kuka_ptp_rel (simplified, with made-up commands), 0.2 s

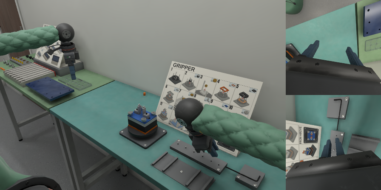R joints 80 58 -87 130 -125 102 155, 655 -291 934, 35 -36 -87, -94 -14 -32, 15. L joints 103 63 -98 98 96 -92 -11, 784 459 1064, 0 0 -100, 71 71 0, 88. Torso joints 641. Camera 6 -389 1487, 77 44 -46, 47 -88 -5

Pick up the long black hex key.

R: PTP_REL {A1 -3.14, A2 3.44, A3 0.72, A4 1.20, A5 -5.01, A6 -0.85, A7 10.49}
L: PTP_REL {A1 -0.04, A2 -0.04, A3 -0.02, A4 -0.08, A5 0.00, A6 0.03, A7 -0.04}
